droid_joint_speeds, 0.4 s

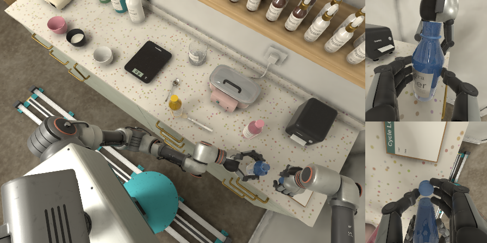R joints 93 46 -104 78 -85 79 2, 609 -304 82, 0 0 -100, -86 -51 0, 24, tips 0 -21 144, 23 16 146, 0 21 147, -23 16 145. L joints 22 0 -60 97 -1 -29 110, 563 -206 81, 58 -80 -17, -81 -59 0, 52, tips 0 37 145, 23 -33 147, 0 -33 146, -23 -34 147. Torso joints 730. Base. Camera 297 -80 938, 17 25 -95, 79 -62 -2

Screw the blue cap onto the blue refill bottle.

[0.17, 0.02, 0.09, 0.03, 0.06, 0.23, -1.94, 0.93, 0.000, 0.008, -0.003, 0.000, -0.005, 0.000, 0.000, 0.000, 0.000, 0.000, -0.004, 0.000, 0.00, 0.00, 0.00, -0.01, 0.00, 0.01, 0.00, 0.70, 0.000, 0.000, 0.000, 0.000, 0.000, 0.000, 0.000, 0.000, 0.000, 0.000, 0.000, 0.000, 0.005, 0.000, 0.000, 0.000]
